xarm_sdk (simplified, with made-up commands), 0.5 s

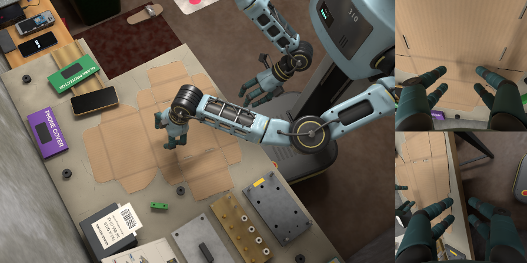R 340 23 54, 56 0 -83, -83 0 -56, 26, tips 19 -21 131, 19 21 131, -19 21 131, -19 -21 131. L 622 49 53, 23 -9 -97, -8 99 -11, 50, tips 18 33 131, 19 -33 131, -19 -33 131, -19 33 131. Base. Camera 745 471 1114, -18 -35 -92, -93 35 5
right.set_servo_cartesian([340.2, 23.2, 54.5, -146.1, -0.1, -90.1])
right.set_gripper_position(195)
right.move_thumb(18.6, -21.0, 130.7)
right.move_index(18.6, 20.8, 131.1)
right.move_middle(-18.6, 20.8, 131.1)
right.move_ring(-18.6, -20.8, 131.1)
left.set_servo_cartesian([622.1, 49.4, 52.9, -173.6, 12.6, -174.3])
left.set_gripper_position(383)
left.move_thumb(18.5, 33.2, 131.1)
left.move_index(18.6, -33.3, 130.5)
left.move_middle(-18.6, -33.3, 130.5)
left.move_ring(-18.6, 33.0, 131.4)
base.move(0.0, 0.0, 0.0)

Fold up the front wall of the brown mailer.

right.set_servo_cartesian([340.4, 23.2, 54.5, -146.2, -0.1, -90.1])
right.move_thumb(18.6, -20.6, 131.0)
right.move_index(18.6, 20.6, 130.8)
right.move_middle(-18.6, 20.6, 130.8)
right.move_ring(-18.6, -20.7, 130.8)
left.set_servo_cartesian([593.6, 85.8, 74.0, -179.9, -0.1, -180.0])
left.set_gripper_position(384)
left.move_thumb(18.5, 32.9, 131.5)
left.move_index(18.6, -33.5, 130.5)
left.move_middle(-18.6, -33.5, 130.5)
base.move(-0.1, 0.2, 0.0)
